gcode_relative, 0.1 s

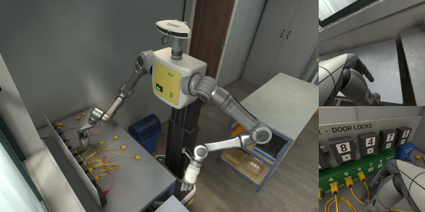R 573 -305 86, 25 44 -86, 70 -70 -15, 17, tips 15 27 134, 16 74 135, 7 47 80, -11 44 71. L 301 369 117, 9 -15 -98, -86 -50 0, 18, tips 15 -27 135, 16 -75 136, 7 -47 80, -11 -43 72. Base. Camera 845 701 1146, -55 -57 -61, -74 67 4

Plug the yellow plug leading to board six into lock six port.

T1 G91 G1 X-6.2 Y0.8 Z0.2 A-0.2 B0.1 C4.2 S17.7
T2 G91 G1 X0.0 Y0.0 Z0.0 A0.0 B0.0 C0.0 S17.8
